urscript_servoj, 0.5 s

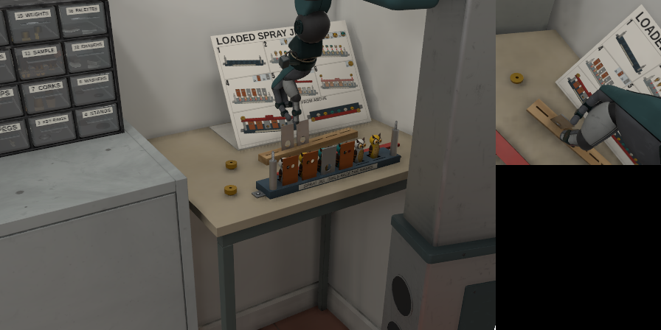R joints -17 74 105 -23 -5, 477 138 98, -20 -12 -97, 91 35 -23, 7, tips 21 20 124, 20 47 119, 5 35 72. Torso joints 942. Base. Camera -722 516 551, 89 -20 -42, -23 -97 -2
servoj([-0.2926, 1.2955, 1.8388, -0.4072, -0.0865])
rq_move(237)
set_thumb([0.021, 0.020, 0.124])
set_index([0.020, 0.047, 0.119])
set_middle([0.005, 0.035, 0.072])
set_torso([0.942])
set_base([0.000, 0.000, 0.0000])

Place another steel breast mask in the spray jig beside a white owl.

servoj([-0.3012, 1.3203, 1.7869, -0.3862, -0.0706])
set_base([0.000, 0.000, -0.0005])
